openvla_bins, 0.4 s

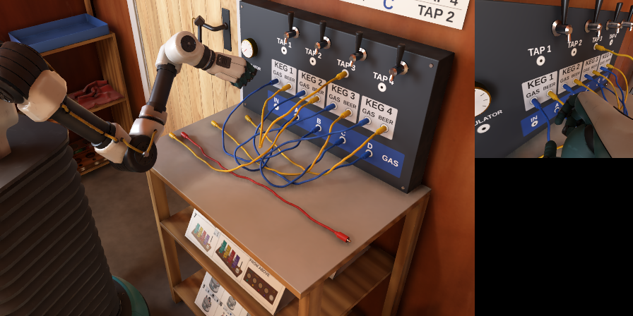R 11 -235 1295, 29 34 90, 95 5 -32, 15, tips 17 26 106, 17 68 108, 7 44 74, -10 41 66, -21 39 60. Base. Camera 754, -4 -81 -58

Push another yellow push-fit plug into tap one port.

73 153 164 112 70 97 39 128 128 128 128 128 128 128 128 128 128 128 128 128 128 128 128 128 128
